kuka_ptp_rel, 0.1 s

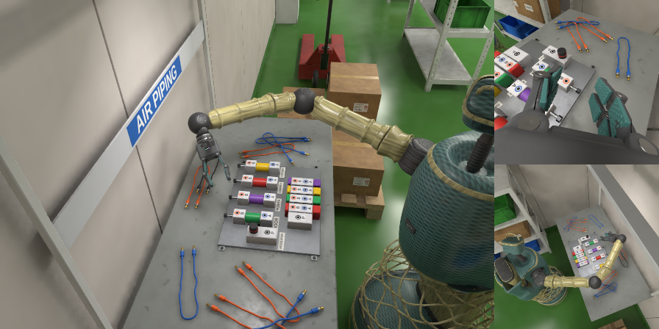R joints 106 48 79 70 152 87 -66, 846 -272 161, -18 77 -60, 97 6 -22, 58. Torso joints 475. Base. Camera 881 756 1078, -11 -76 -64, -98 17 -4

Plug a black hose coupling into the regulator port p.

PTP_REL {A1 -1.07, A2 0.84, A3 0.25, A4 -1.69, A5 -0.06, A6 -1.59, A7 -1.45}
GRIP(59.2)
